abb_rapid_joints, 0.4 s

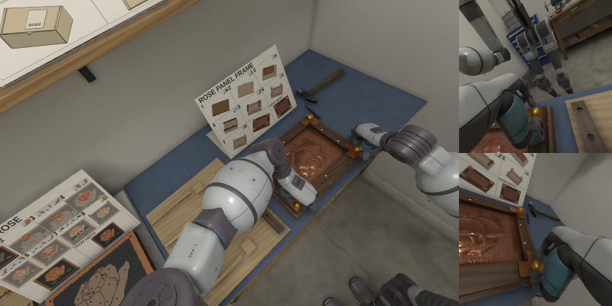R joints 5 12 -13 124 -17 -88 41, 525 -220 846, 4 -4 -100, 88 -48 5, 12, tips 23 35 133, 26 80 135, 9 55 79. L joints 79 39 -99 96 112 -76 -103, 485 104 847, -4 -1 -100, 88 47 -4, 13, tips 25 -34 133, 26 -80 135, 9 -55 79. Torso joints 557. Base. Camera 341 328 1607, 52 -16 -84, -52 -84 -16
T_ROB_R: MoveAbsJ [5.2,11.9,-12.6,123.8,-16.9,-87.6,41.1], vmax, fine, tool0;
T_ROB_R: g_MoveTo 12.1;
T_ROB_R: Set_thumb [23.4,35.0,133.0];
T_ROB_R: Set_index [26.1,80.1,135.5];
T_ROB_R: Set_middle [8.6,54.8,78.7];
T_ROB_L: MoveAbsJ [79.2,39.1,-99.4,95.9,111.7,-75.6,-103.0], vmax, fine, tool0;
T_ROB_L: g_MoveTo 12.9;
T_ROB_L: Set_thumb [25.1,-34.4,132.8];
T_ROB_L: Set_index [26.2,-80.2,134.9];
T_ROB_L: Set_middle [8.6,-55.2,79.1];
Set_torso [556.5];
Set_base [0.0,0.0,0.0];

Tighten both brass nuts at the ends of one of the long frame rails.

T_ROB_R: MoveAbsJ [5.7,31.6,-12.8,122.8,22.3,-68.8,13.2], vmax, fine, tool0;
T_ROB_R: g_MoveTo 13.8;
T_ROB_R: Set_thumb [23.9,33.3,132.9];
T_ROB_R: Set_index [26.1,82.2,134.6];
T_ROB_R: Set_middle [8.6,54.3,85.2];
T_ROB_L: MoveAbsJ [75.8,50.3,-97.8,105.4,107.4,-48.3,-70.2], vmax, fine, tool0;
T_ROB_L: g_MoveTo 15.0;
T_ROB_L: Set_thumb [25.3,-33.6,132.7];
T_ROB_L: Set_index [26.2,-81.7,134.8];
T_ROB_L: Set_middle [8.6,-55.2,79.0];
Set_base [0.2,0.1,0.0];
